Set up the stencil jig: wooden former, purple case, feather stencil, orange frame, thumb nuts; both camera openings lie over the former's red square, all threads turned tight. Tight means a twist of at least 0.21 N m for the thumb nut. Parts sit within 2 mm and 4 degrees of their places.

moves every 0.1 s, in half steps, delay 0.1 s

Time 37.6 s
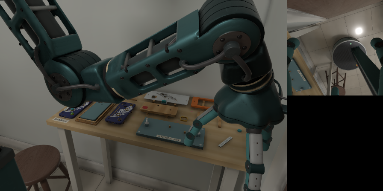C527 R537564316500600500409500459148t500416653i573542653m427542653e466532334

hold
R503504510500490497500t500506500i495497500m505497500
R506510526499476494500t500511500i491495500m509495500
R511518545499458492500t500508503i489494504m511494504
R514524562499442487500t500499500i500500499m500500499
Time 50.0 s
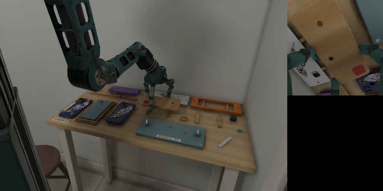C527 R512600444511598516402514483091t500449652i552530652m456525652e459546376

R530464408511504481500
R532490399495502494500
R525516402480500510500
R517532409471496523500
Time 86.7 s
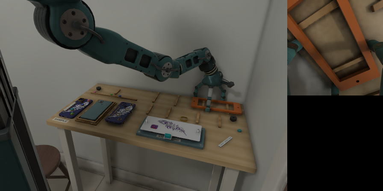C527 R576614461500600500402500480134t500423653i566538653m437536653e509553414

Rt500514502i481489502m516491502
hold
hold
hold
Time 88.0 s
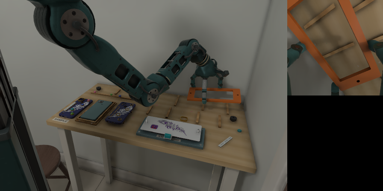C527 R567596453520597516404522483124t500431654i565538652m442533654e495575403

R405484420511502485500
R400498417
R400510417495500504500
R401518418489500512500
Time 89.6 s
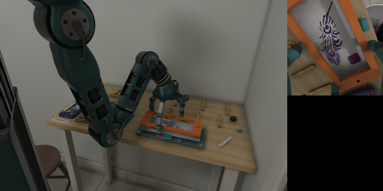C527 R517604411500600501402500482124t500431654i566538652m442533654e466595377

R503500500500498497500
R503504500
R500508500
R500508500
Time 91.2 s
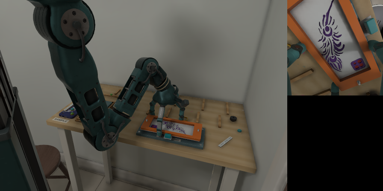C527 R517609411501600501402501481124t500431654i566538652m443533654e463596374

Rt500506501i481489503m509495502
Rt500500501i488493504m503498502
R500502500500502500500t500492499i499499502m493504500
Rt500487498i505503500m487508498
Rt500488498i505503500m486508498
Rt500492499i505503500m490506498
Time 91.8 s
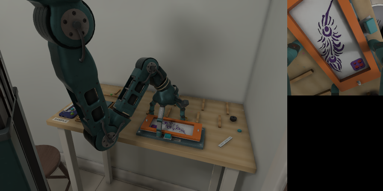C527 R517609411501600500402501482134t500424653i567539653m437536654e463596374

Rt500498500i502501500m497502499
hold
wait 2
R500478500t500503500i498499500m503498500
R500460500500502500500t500509500i493496500m507496500
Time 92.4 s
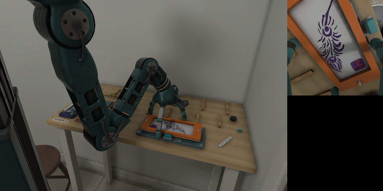C527 R517610411501600501402501482148t500418653i571541653m429541652e463596374

R512454504504506495500t500512500i490494500m511494500
R522462507504512491500t500510500i491495500m510494500
R530470510507516488500t500507500i491495500m510494500
R533476509508518486500t500504500i491495500m510494500
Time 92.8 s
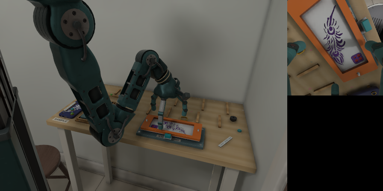C527 R519602412504600502401504486125t500430653i562536653m439535653e467594379

R536480509509518484500t500504500i491495500m510494500
R536482509511516485500t500506500i491495500m510494500
R536484509512516487500t500508500i491495500m510494500
R538484506512518487500t500508500i491495500m510494500
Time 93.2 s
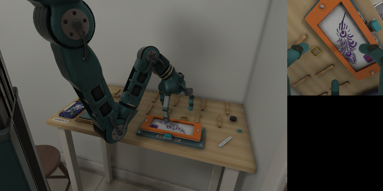C527 R527597414515599508401515499104t500436653i552530653m451528652e470593381

R538486506512518487500t500508500i490494500m510494500
R541488505514518488500t500508500i490494500m510494500
R541490505513518489500t500508500i490494500m510494500
R544492505510518493500t500509500i489494500m511494500
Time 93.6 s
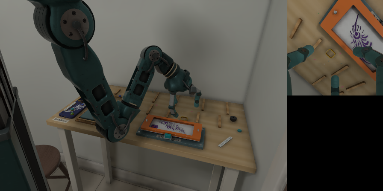C527 R534594416523596513403522511083t500445653i542524653m461522653e471593381

R542492506509518494500t500512500i489494500m510494500
R544494507511518495500t500512500i490494500m505497500
R545496506510520497500t500513500i495497500m504498500
R547496507508520499500t500513500i496498500
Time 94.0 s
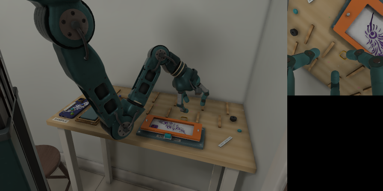C527 R543593417530594517407525525056t500457653i530517653m473516653e475592383

R547496507506520499500t500504499i494497498m506497499
R547496507504518501500t500502500i499499500m501500500
R546496509506518502500t500502500
R544498507506520502500i502501500
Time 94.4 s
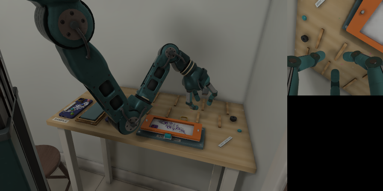C527 R554592419533593518412524541039t500468653i523513652m477513652e481589387

R545500506506520502500
R547500507503520502500
R547500507502520504500
R546502509504520505500
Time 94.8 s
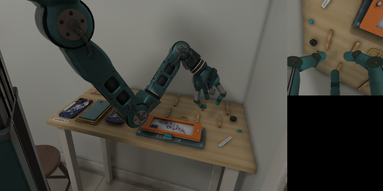C527 R563592420534593517418520554040t500471653i524514652m476514652e488584391

R547506507504520505500
R545508506504518505500
R545510506501518506500
R542514506500520507500
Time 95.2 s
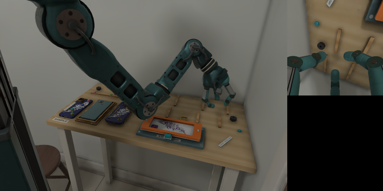C527 R573593422532594514426515565040t500471653i525514652m476514652e496579394

R541518508500520507500
R541522508500518507500
R540526507499518509500
R538528506497518508500
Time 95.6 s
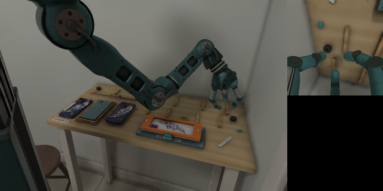C527 R581597423528595510434512575040t500471653i525514652m476514653e503572398

R536530504497518508500
R534532505495518506500
R531534505495516506500
R524532505495514506500
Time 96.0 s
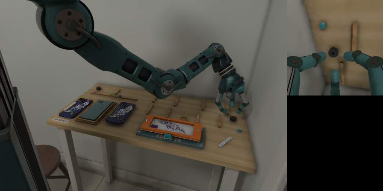C527 R589603424524597504444510582040t500471653i525514652m476514653e511562402

R514520501498510503500
R504508501499504502500
hold
hold
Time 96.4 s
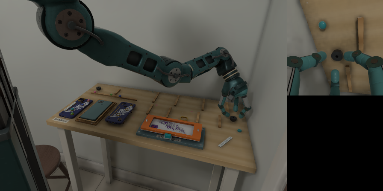C527 R592607424521598500450511586040t500471653i525514652m476514653e515554404

hold
R500500500
R500506500
R500518500
R500528500500498500500
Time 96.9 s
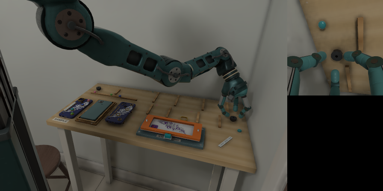C527 R592608425521598500450510586040t500471653i525514652m476514653e515554404

R500528500
R500522500t500506500i496498500m504497500
hold
R500502500t500506500m505497500
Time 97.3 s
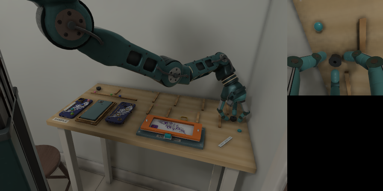C527 R592613425521598500449510585038t500472653i524514652m476514653e515554404

Rt500506500i496498501m505497500
R500500500500502500500t500506500m505497500
Rt500506500i496498500m505497500
Rt500502499i499499499m501499499
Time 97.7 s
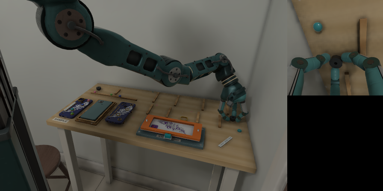C527 R592613425521598500449510585025t500480653i520511653m482510653e515554404

Rt500505497i494496497m506497497
Rt500508496i489494495m511494494
Rt500511495i487492493m514492493
Ri487493494
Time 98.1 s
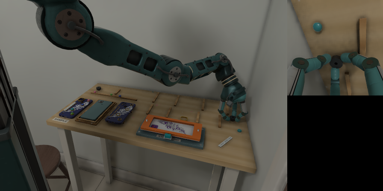C527 R592613425521598500450510586023t500482652i518511652m483510652e515554405

R500496500
R500488500e498488499
R500474500e498474499
R500460500e498462499
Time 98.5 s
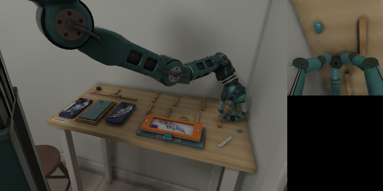C527 R592612425521598500449511586022t500482652i518510652m483510652e515553405

R498450499e498460499
R500446500e498458499
R500452500e500460500
R500460500e500460500
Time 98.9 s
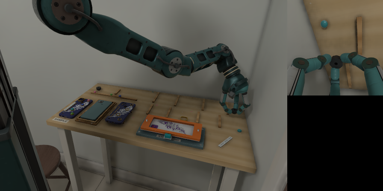C527 R592604425521598500450511586022t500482652i518510652m483510652e515545404

R500462500e498460499
R500462500e500460500
R500462500e500460500
R500460500e500460500
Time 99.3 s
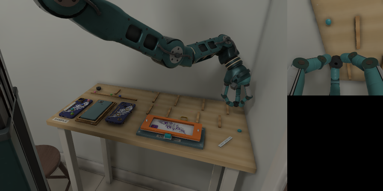C527 R592594425521598500449510586022t500482652i518510652m483510652e515537404

R500462500e500460500
R500462500e498460499
R500460500e498460499
R500458500e498460499
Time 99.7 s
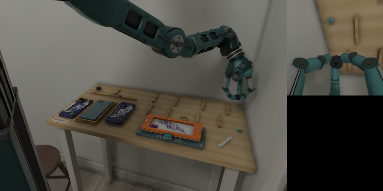C527 R592586425521598500449511586022t500482652i518510652m483510652e515529404

R500460500e498460499
R500462500e500460500
R500468500e500460500
R500480500e500466500
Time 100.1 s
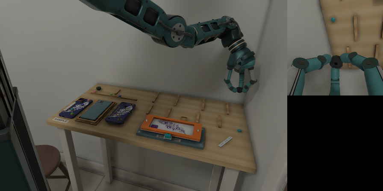C527 R592579425521598500449510586022t500482652i518510652m483510652e515520404

Re498482499
hold
hold
hold
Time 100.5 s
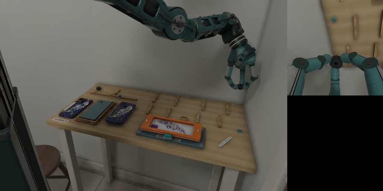C527 R592576425521598500449511586022t500482652i518510652m483510652e515516404

hold
R494502495502496497500
R484508488505490494500
R468516479505484489500
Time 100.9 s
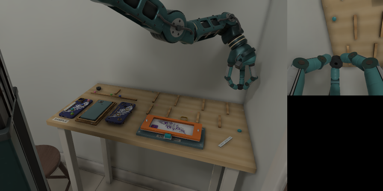C527 R591576424522598502448510585022t500482652i518510652m483510652e514518404

R460516473507478483500
R444524464505468479500
R428532453501458478500
R416538446494452481500
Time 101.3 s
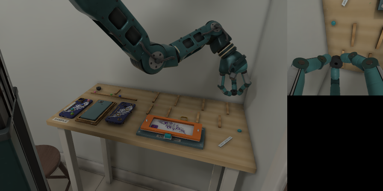C527 R584580420531595509437513577022t500482652i518510652m483510652e500539394

R411538445488452486500
R413538446482452494500
R415540447480450503500
R420540447483450513500
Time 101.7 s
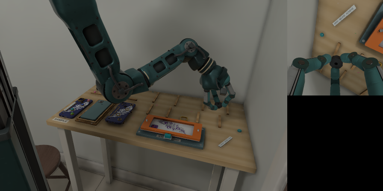C527 R567587408536592514417524550022t500482652i518510652m483510652e476555378

R425538447490450520500
R440532454495456524500
R456524465499466522500
R474514481499478514500
